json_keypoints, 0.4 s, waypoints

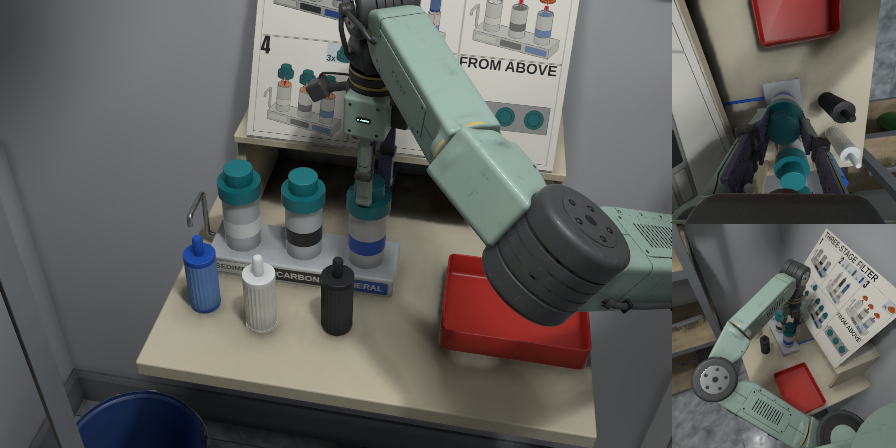R 656 22 169, 0 0 -100, -4 100 0, 38. Base. Camera 398 799 791, 28 -71 -65, -93 -38 1
{"arm": {"points": [656.6, 21.5, 288.6, 657.4, -7.3, 168.6, 654.9, 50.8, 168.7]}, "base": [0.0, 0.0, 0.000]}

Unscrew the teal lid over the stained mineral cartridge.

{"arm": {"points": [657.4, 21.3, 288.9, 665.8, 15.0, 168.8, 648.2, 27.1, 168.9]}, "base": [-0.1, 0.0, 0.000]}
